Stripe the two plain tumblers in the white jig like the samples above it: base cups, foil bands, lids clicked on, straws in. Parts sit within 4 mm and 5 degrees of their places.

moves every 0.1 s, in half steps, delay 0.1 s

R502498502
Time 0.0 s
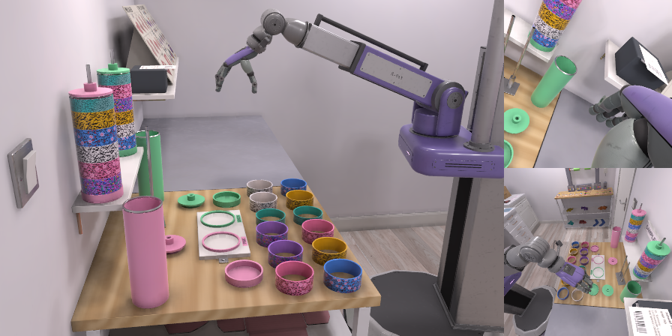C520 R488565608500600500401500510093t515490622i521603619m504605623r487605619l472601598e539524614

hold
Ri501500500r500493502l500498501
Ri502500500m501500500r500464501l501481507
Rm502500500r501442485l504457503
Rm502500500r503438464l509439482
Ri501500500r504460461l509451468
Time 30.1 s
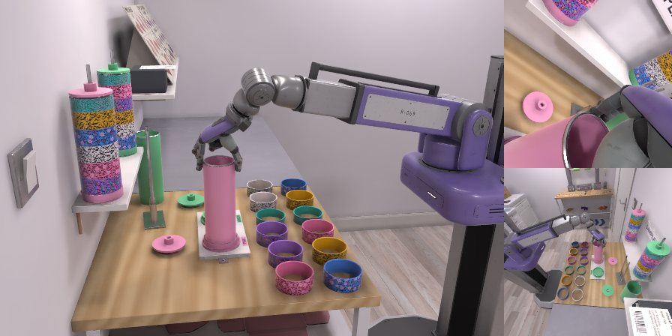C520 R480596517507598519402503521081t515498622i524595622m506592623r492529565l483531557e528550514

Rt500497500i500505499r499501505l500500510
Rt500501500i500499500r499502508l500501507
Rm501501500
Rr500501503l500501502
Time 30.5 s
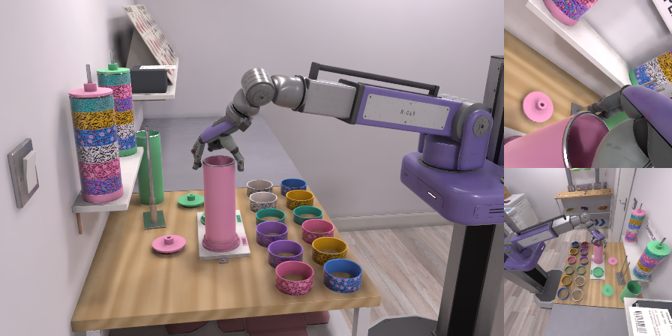C520 R480596517507598519402503521093t515491622i524603619m506601623r491530573l482531565e528550514

Rr500500502l500500504
Rl500500504
Rr500500501l500500502
Rl500500502
R501496503
R501480503
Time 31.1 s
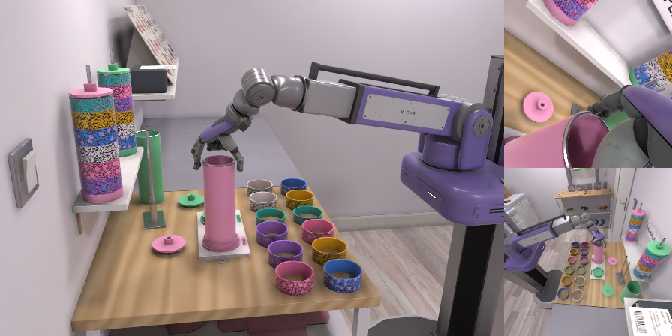C520 R480596517507598519402503521093t515493622i524601620m507602623r491531578l482532570e528550514

R501460509500498500500t500501500i500501500m500499500
R496444530500496500500t500503501i500502500
R489442556499494502500t500508501i500499500m500497500r500500498l501500499
R482450583497492501500t500501500i500501500m499500500r500500499l500501500
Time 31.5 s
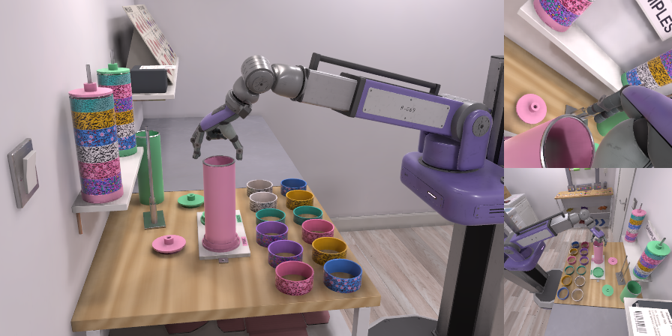C520 R480588520507598519402503519093t515494622i524602620m507601623r491531578l482532570e528545516

R477464598497492501500m499500500
R468474603499490502500i500499501m500501500l500500501
R462478603499490504500t500498500
R454482601499492504500
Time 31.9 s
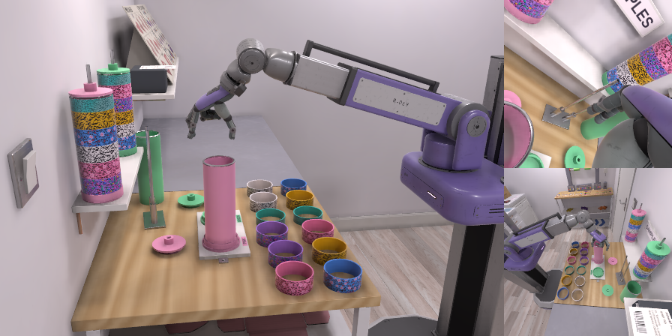C520 R474581540504598518401502512091t515495622i524601620m506601623r491531578l482532570e524538533

R447488596499494502500
R439492591501494503500
R433496589499494502500
R429500583499494502500
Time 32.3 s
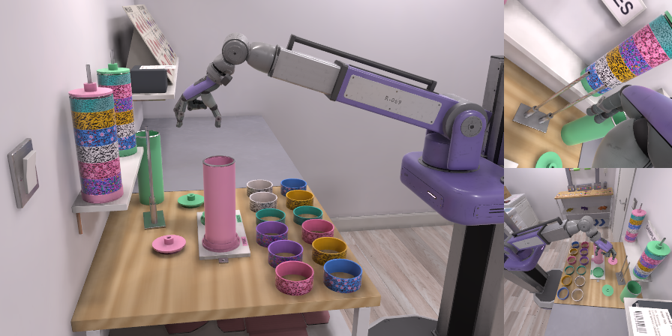C520 R462579559502598518400501507092t515494622i524600620m506601623r491531578l482532570e515536551

R422504579
R418510571501498503500
R413514567
R411514562501498503500
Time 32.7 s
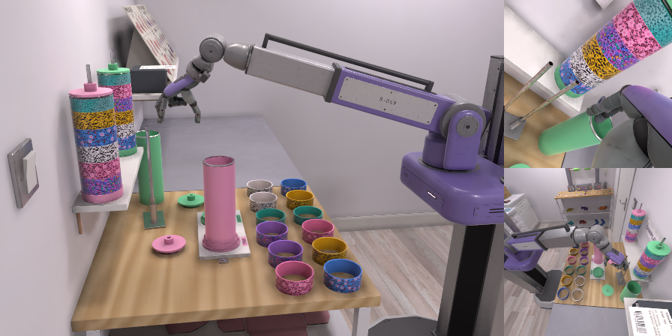C520 R446580574502599517400501504092t515494622i524600620m506601623r491531578l482532570e499536565

R412514558499498502500
R414516557
R418514552
R434512543
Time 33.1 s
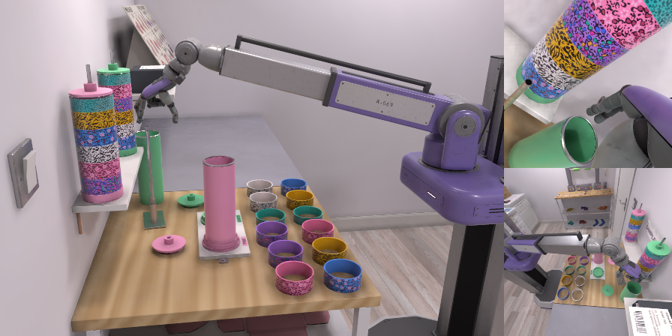C520 R427584586501599517400501503092t515494622i524600620m506601623r491531578l482532570e481538576

R453508530501498503500
R478502516
hold
hold
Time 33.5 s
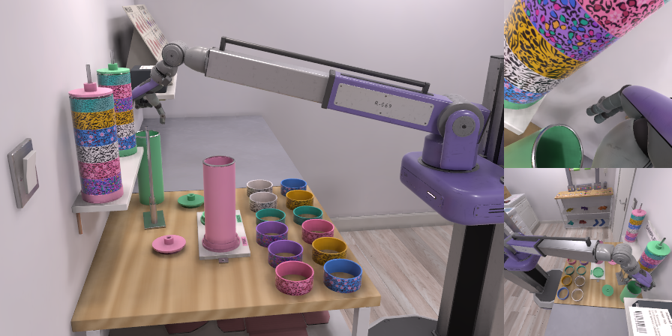C520 R419586592501599517400500502092t515494622i524600620m506601623r491531578l482532570e471540582

hold
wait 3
R503498499
hold
R503498499
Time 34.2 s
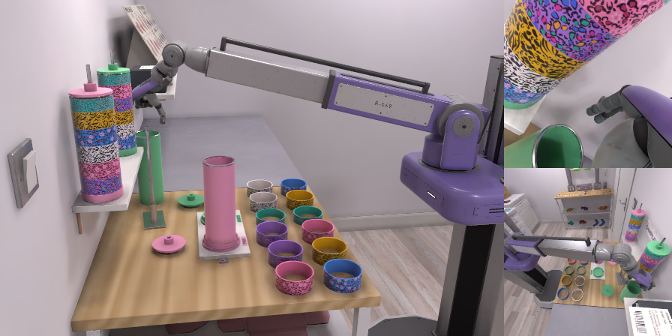C520 R419586591500599517400500503092t515494622i524600620m506601623r491531578l482532570e471540582

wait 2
R504512501
R504530499500502500500
R504548499
R504554499
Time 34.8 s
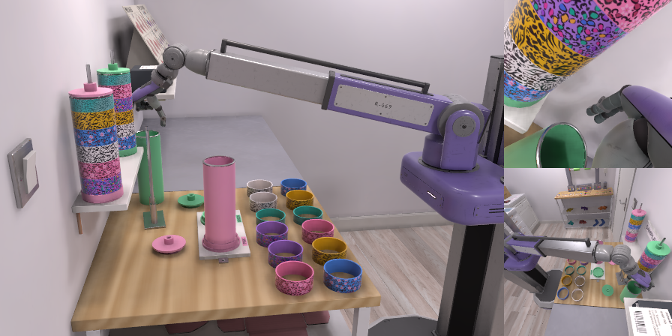C520 R419589591500599517400500503092t515494622i524600620m506601623r491531578l482532570e472543582

R504548501
R504538501
R502520501
hold
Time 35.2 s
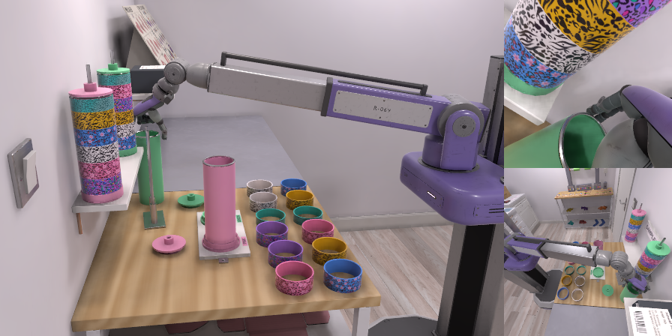C520 R419599591501599517400500503092t515494622i524600620m506601623r491531578l482532570e472552582

hold
Rt500501500i500498501m500499500
Rt500504500i500495501m500495500
Rt500508500i500492502m500492500
Rt500510500i500491502m500490500
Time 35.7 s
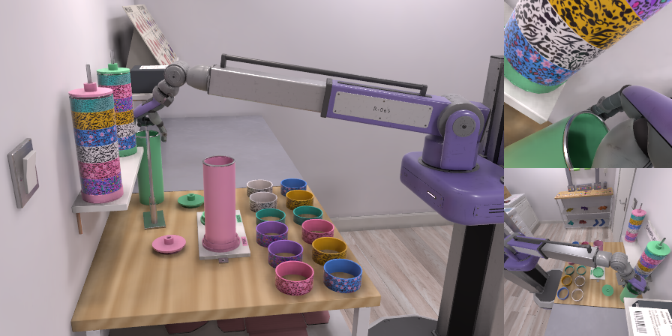C520 R419600591500599517400500503086t515496622i524597621m506598623r491531578l482532570e472553582

Rt500502500i500502499m500501500
Rt501510501i499498500m500498500r500499497l501500498
Rt501522500i499492501m500493500r500499496l502499496
Rt501527499i499488502m500488500r500499496
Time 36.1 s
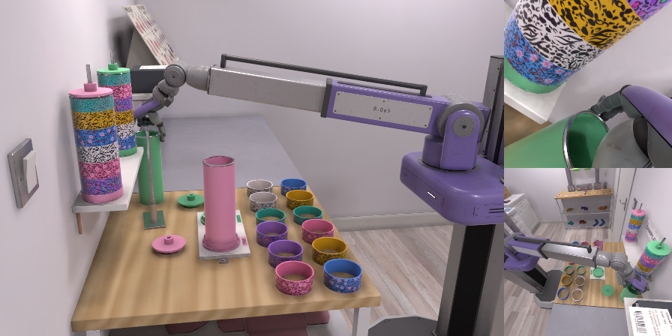C520 R419600591500599517400500503079t515501622i524596621m506594623r491531578l482532570e472553582

Rr500499496l502500496
Rt502531495i499481502m500482498r500499496l502500496
Rr500499496
Ri499482502r500499496l501499496
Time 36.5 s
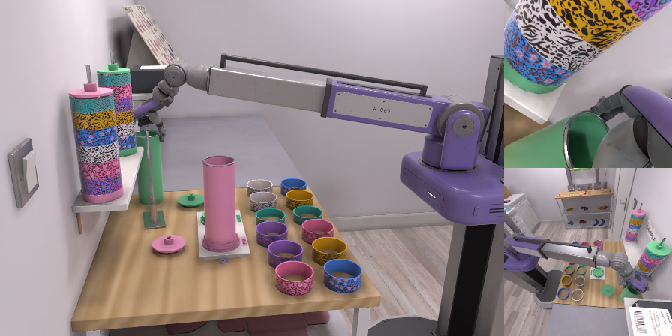C520 R419600591501598517400500503074t514503623i524593622m506591623r492530573l484531563e472553582

hold
Rt502530497i498486502m500487499r500499496l500500497
R504488501t502526497i498488501m500489499r500499496l500500498
R502470501t502523498i498489501m500491499r500499496l500500498
R513448500t502531496i498485502m500487499r500500496l500500498
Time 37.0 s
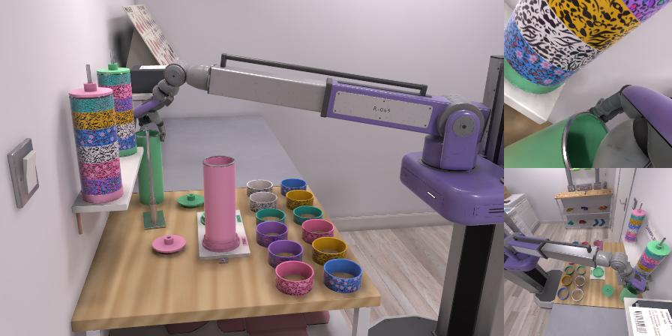C520 R419599591501599517400500503075t515502623i524594622m506590623r492528568l483530559e472552582

R532430500500502500500t502533496i498484502m500486499
R561432500500506500500t502534495r500500497
R585448498500508500500t502533496r500501497
R603468491500508500500
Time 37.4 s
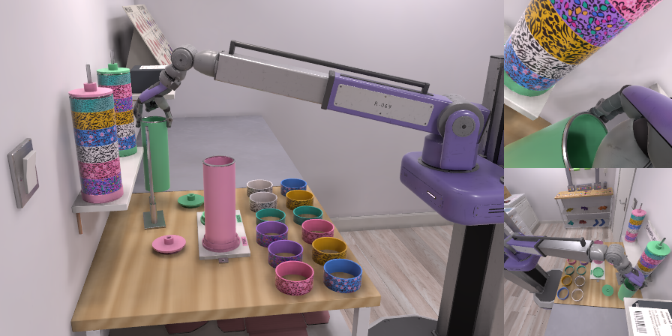C520 R427587591501598517400500506075t515502623i524593622m506590623r492528565l483531557e478543581

R607478480499508497500t502532496m500487499
R605486467499508497500
R599490454501508498500t501531496i499486502m500488499
R591494439501508498500
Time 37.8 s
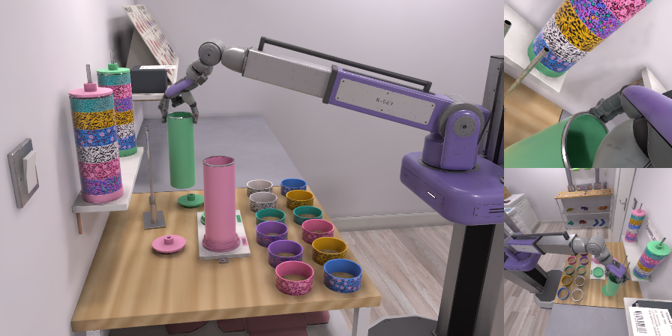C520 R448583586502599517401500511075t515502623i524593622m506590623r492529564l483531556e497539577

R582500429501508498500
R573506417498506499500
R565508410498506499500t502530497
R557510410
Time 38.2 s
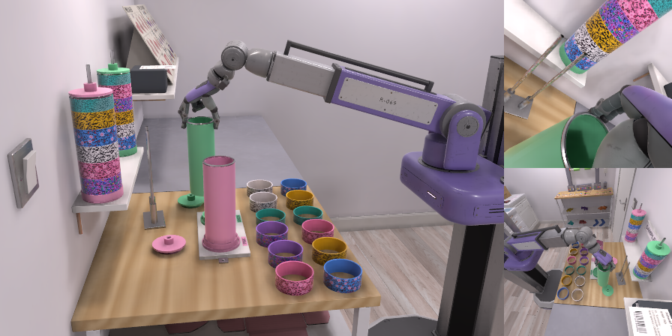C520 R464584571503599517401500516075t515502623i524593622m506590623r492529564l483531556e514540563

R552512412501504498500
R546510423501504498500
R536506440498504499500
R521502463498502499500t502532496
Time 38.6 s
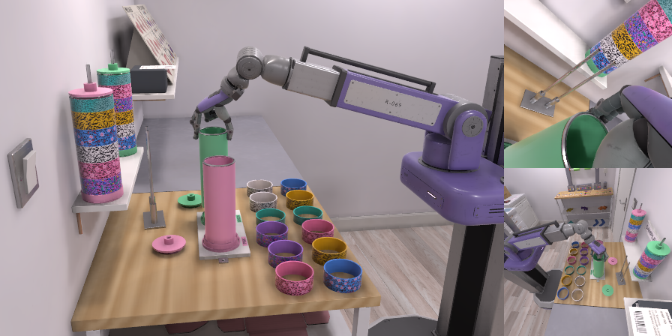C520 R474587554504598517402501519075t515501623i524592622m506589623r492529564l483531556e524543547

Rt502534495m500488498
Ri498486501
R501496503m500487498
hold
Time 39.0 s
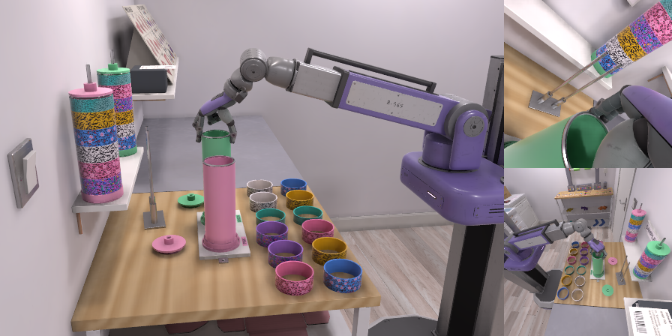C520 R476588551504599517402501520075t515501623i524593622m506590623r492529564l483531556e526544543

R502498501t502528497i498488502m501488499
R501508503t501521498i499491501m501491499
R501520503497500501500t501516499i499493501m501494500
R501524503t500519499i499490502m500493500
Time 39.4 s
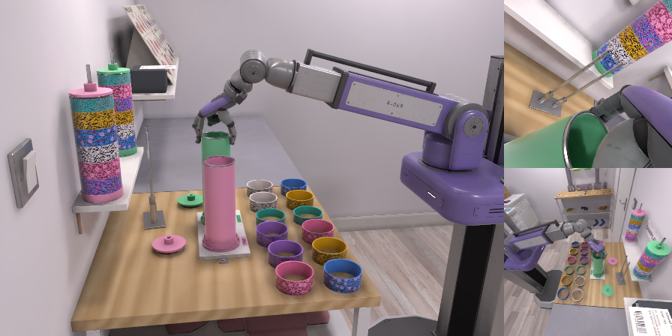C520 R476589551504599516402501520076t515502623i524594622m506591623r492529564l483531556e526545544

R501522503t501529496i498485502m500488499l501500502
R502518501t501534496i498484502m500486499l501500501
R502516501
R502508501
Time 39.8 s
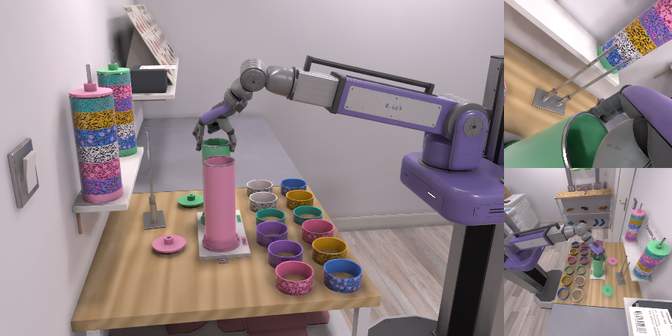C520 R476594551504599516402501520075t515502622i524593622m506590623r492529564l483531557e526549544

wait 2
R501500503t501517499i499493501m500493499r500500499
Rt501500500i500501500m500499500r500500501l500500501
Rt500499500m500501500r499500500l499500500
Rm500501500r500500499l500500499
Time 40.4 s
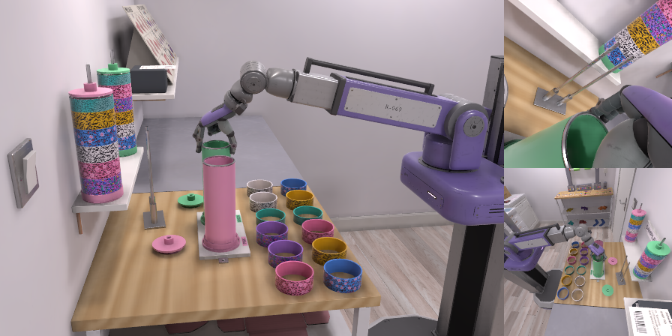C520 R476595551504599516402501520078t515500622i524594622m506590623r492529565l483531557e526550544

Rt499500500i500501500m500501500r500500499l501500500
Rt499500500m500502500l501500500
Rt500496500i500504499m500505500r500500501l500500501
Rt500493500i500508498m500510500r499501507l500500506
R502498501m500509500r499501506l500499507
Rt500498500i500503499l500501507
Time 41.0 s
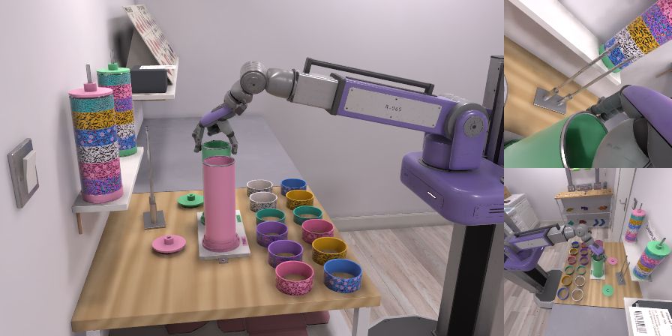C520 R476596551504599516402501520091t514493622i524600620m506598623r492529568l483530559e526550544

Rr500501503
Rt501501500r500501503l500501503
Rr500501503
Rr500501503l500501502
Rr500501503l500501502
Rr500500503l500501505
hold
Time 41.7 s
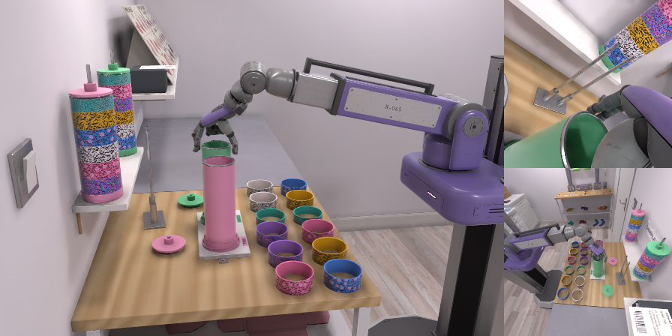C520 R476596551504599516402501520093t515493622i524602620m506602623r492531576l482532566e526550544

R501500503
hold
hold
hold
R501480503
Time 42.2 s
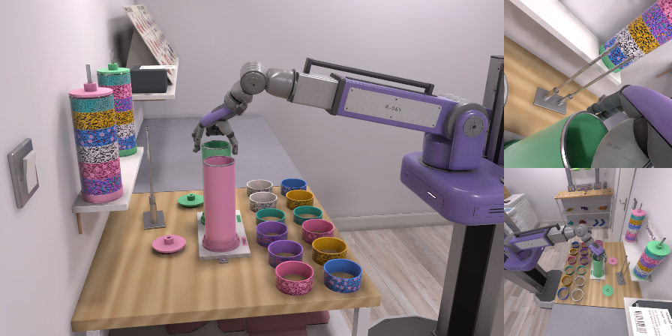C520 R476596551504599516402501520093t515493622i524602620m506602623r492531578l482532570e526551544

R501460503
R501452503
R502454501
R502472501
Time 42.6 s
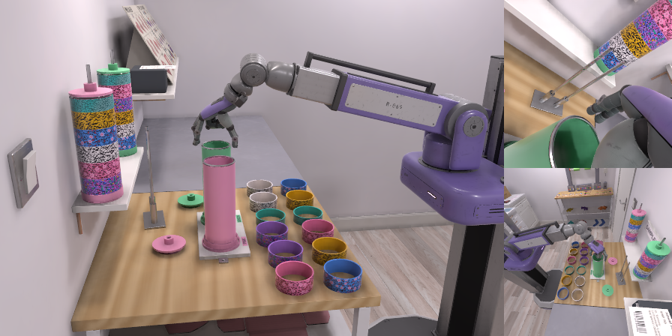C520 R476590551504599516402501520093t515493622i524602620m506602623r492531578l482532570e526545544

hold
hold
R501498503
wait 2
Ri499500500m500501500r499501506l500501502
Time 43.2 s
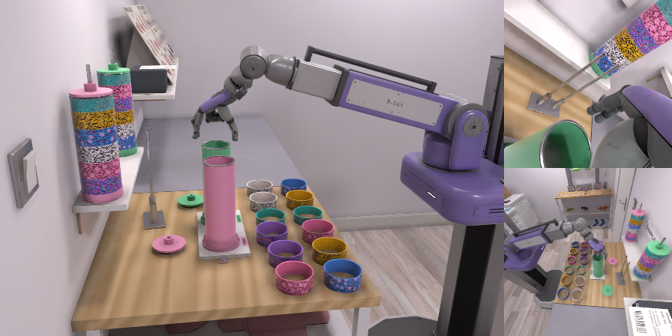C520 R476586551504599516402501520093t515493622i524602620m506602623r492531578l482532570e526543544

Rt500499500i498501500m499502500r498508523l498505515
Rt500498500i498502500m499503500r495534541l494524531
Rt500497500m498503500r497561536l491554531
Ri499501500r498564519l491561515
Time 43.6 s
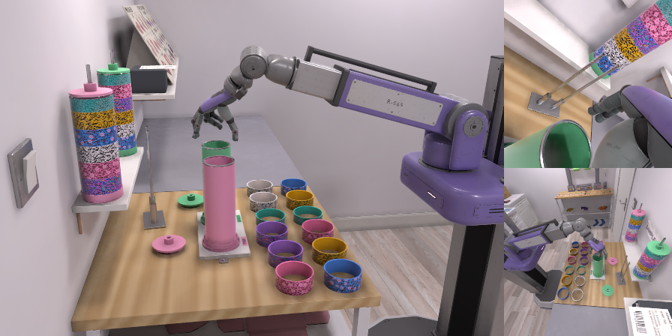C520 R476586551504599516402501520093t515491622i522603619m505604623r488549611l478544593e526543544

Rr500542502l493547498
Rr500520497l500518495
Rl500508496
R507498511497504503500t500502500r500500499l501502499
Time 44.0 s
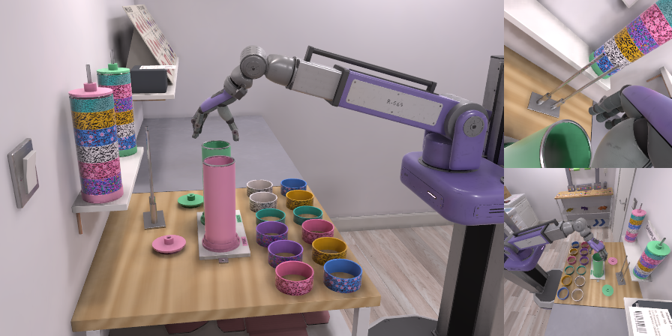C520 R476586551504599516402501520093t515490622i522603619m504605623r487604620l471598600e526543544

R515498529489510507500t500509501i500496501m500498500
R524498546483516513500t500501500i500499501r500500499
R528502560477520517500t500504501i500498501r500500499
R526508564474524519500t500514502i499494502m500496501
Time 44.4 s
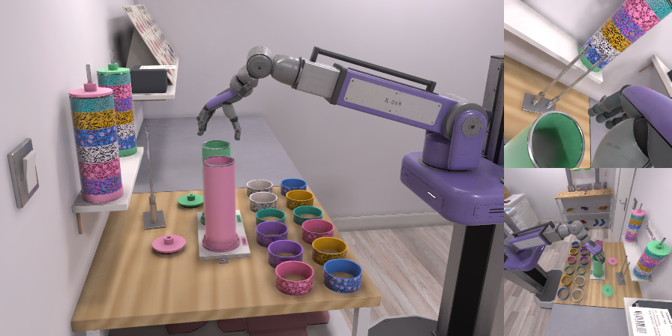C520 R479586557499600507404497528093t515494623i521601620m504604623r487603619l472600599e530543549

R523514567475524517500t500499499i499500500m500499500r500499500
R519520568475524517500t500507500i500497501m500498500
R514528569474524519500t500491498i500503499m500501499
R508538568476524519500
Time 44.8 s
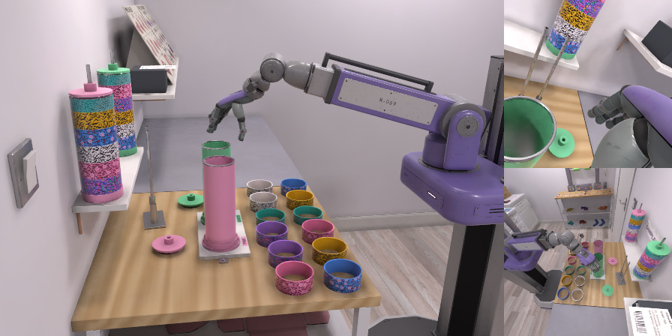C520 R482590570486598490411492545085t515500623i521598621m504601623r487603619l472600599e539548563

R501548570477524517500i500503499
R494558572475522517500
R488566572474522519500
R486572571476524519500
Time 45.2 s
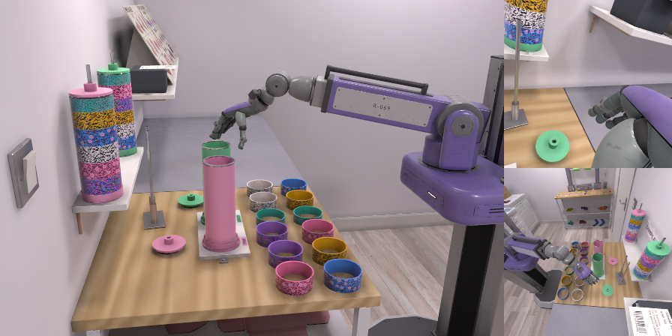C520 R481600584471593476421491560093t515493622i521601620m504602623r487603619l472600599e544559575

R486574571477524517500
R485574573477524517500
R483572573477524517500
R484574571474524519500
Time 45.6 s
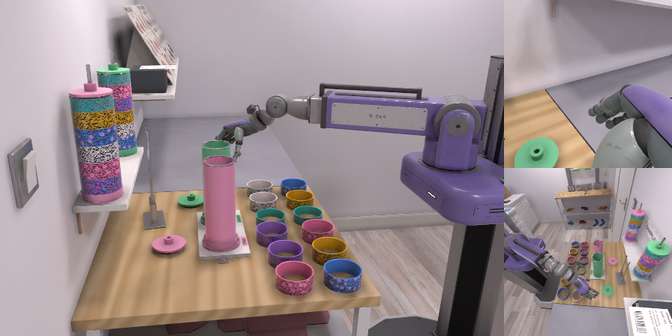C520 R478613596457584468431492572093t515493622i521601620m504602623r487603619l472600599e545575587

R485574569474524519500
R487566563480522516500
R491550550485518512500
R496532530491512507500
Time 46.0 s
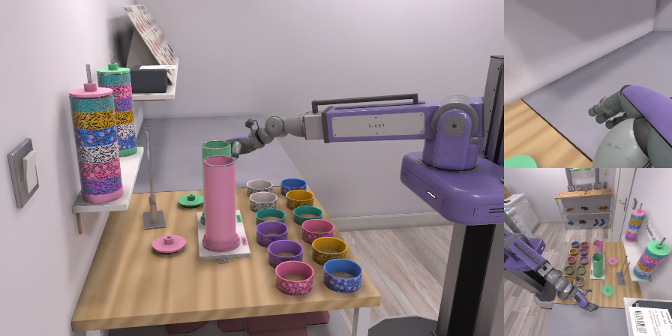C520 R474629611440570462446499584093t515493622i521601620m504602623r487603619l472600599e544591598

R497512514
R499502502
R500498500500500500500
hold
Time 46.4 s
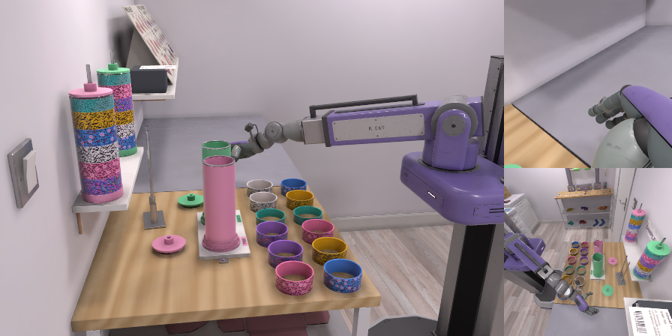C520 R473632614437568463449500586093t515493622i521601620m504602623r487603619l472600599e544595600

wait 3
R501498498
R501498496
hold
hold
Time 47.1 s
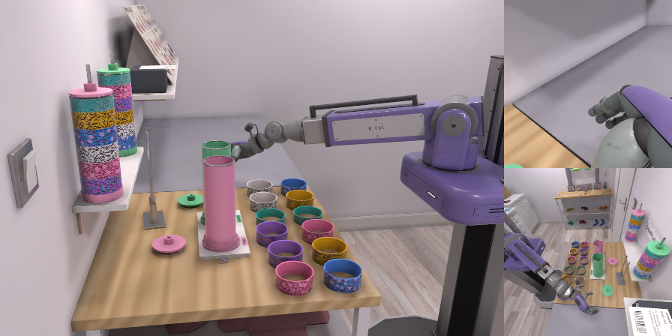C520 R473632614437568462449500586093t515493622i521601620m504602623r487603619l472600599e544595600

hold
B497500500
B489501500
R502498501 B477503500
B465505500
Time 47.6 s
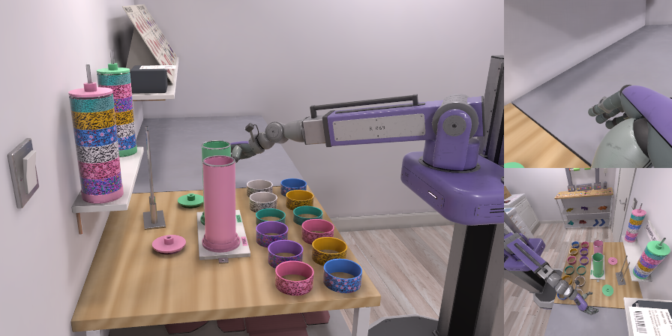C520 R474632614437568462449500586093t515493622i521601620m504602623r487603619l472600599e545595600

B455506500
B446507500
B439508500
B435509500
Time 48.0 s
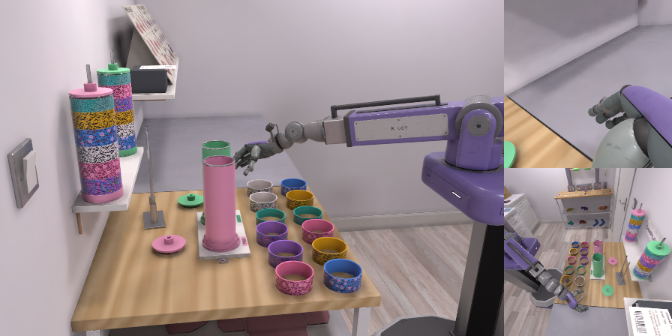C520 R492632614437568462449500586093t515493622i521601620m504602623r487603619l472600599e563595601

B434509499
B434508499
B437508500
B441508500
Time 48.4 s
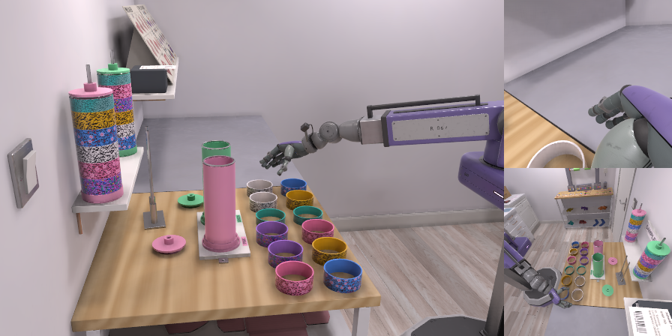C520 R520632615437568463449500586093t515493622i521601620m504602623r487603619l472600599e591596601

B449507500
B459505500
B470504500
B482502500
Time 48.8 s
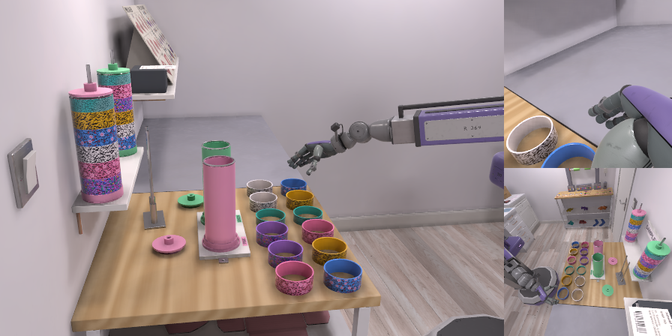C520 R543631615437568462449500586093t515493622i521601620m504602623r487603619l472600599e613596601

hold
hold
hold
hold
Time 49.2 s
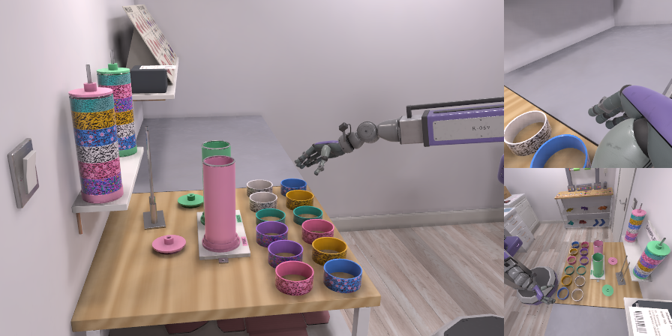C520 R547632616437568462449500586093t515493622i521601620m504602623r487603619l472600599e618596602

hold
R487502494
R474506485
R461514478
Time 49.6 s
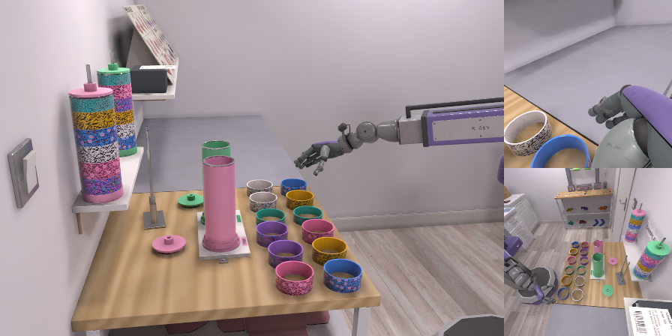C520 R547632615437568462449500586093t515493622i521601620m504602623r487603619l472600599e617596601

R457522477
R466540482
R482552490
R495550496
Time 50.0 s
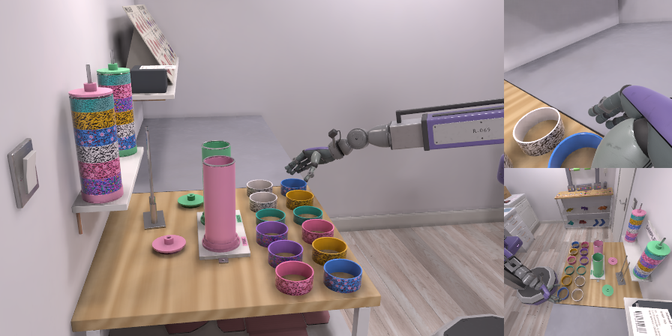C520 R538637611437568463449500586093t515493622i521601620m504602623r487603619l472600599e609600598

R498536499
R502520501
hold
R502498501501500498500
